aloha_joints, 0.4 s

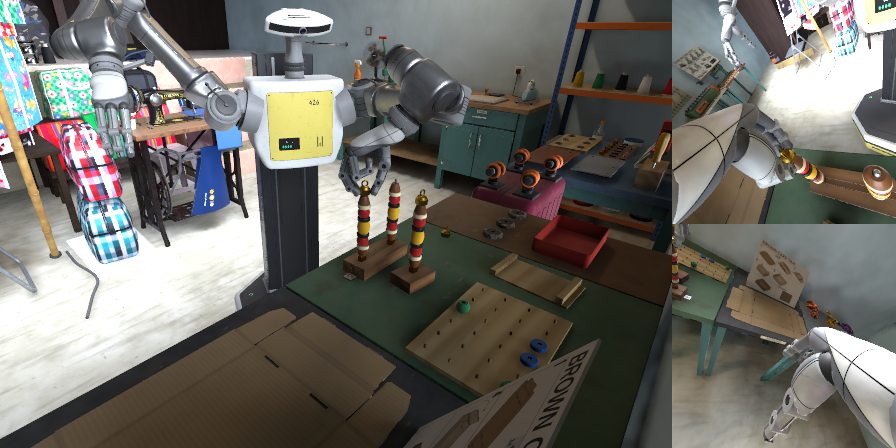R joints 30 147 -46 117 -33 33 162, 424 -474 1078, 0 0 -100, 100 0 0, 104, tips 9 -10 133, 25 112 135, 7 113 135, -11 113 131. L joints 90 32 -54 71 119 -89 -55, 659 -15 1007, 0 0 -100, 45 89 0, 20, tips 16 -33 134, 26 -70 135, 7 -68 135, -11 -46 61. Torso joints 586. Base. Camera 1363 -344 1305, -84 32 -44, 35 94 1
[1.574, 0.565, -0.948, 1.236, 2.082, -1.551, -0.953, 0.19, 0.016, -0.033, 0.134, 0.026, -0.070, 0.135, 0.007, -0.068, 0.135, -0.011, -0.046, 0.061, 0.516, 2.564, -0.808, 2.050, -0.573, 0.584, 2.834, 1.00, 0.009, -0.010, 0.133, 0.025, 0.112, 0.135, 0.007, 0.113, 0.135, -0.011, 0.113, 0.131, 0.586, 0.000, 0.000, 0.000]

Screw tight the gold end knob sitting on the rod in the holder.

[1.580, 0.787, -1.133, 1.698, 1.723, -1.081, 0.019, 0.25, 0.016, -0.030, 0.134, 0.026, -0.073, 0.135, 0.007, -0.072, 0.135, -0.011, -0.046, 0.061, 0.516, 2.562, -0.810, 2.049, -0.574, 0.583, 2.833, 1.00, 0.009, -0.010, 0.133, 0.025, 0.112, 0.135, 0.007, 0.113, 0.135, -0.011, 0.113, 0.131, 0.586, 0.000, 0.000, 0.000]
